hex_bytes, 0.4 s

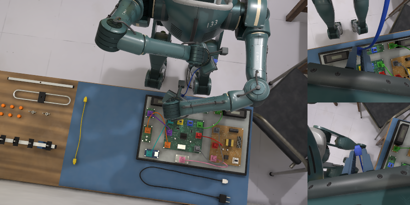R 247 1186 422, 46 87 19, 37 0 -93, 17. L 128 1256 289, 27 87 42, 86 -2 -52, 11. Base. Camera 1420, 1 98 21, 100 -1 0

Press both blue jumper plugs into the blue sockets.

88B7FCA8A7F47F37F4FFF8058E689D5B67FCAC1FFF800800800
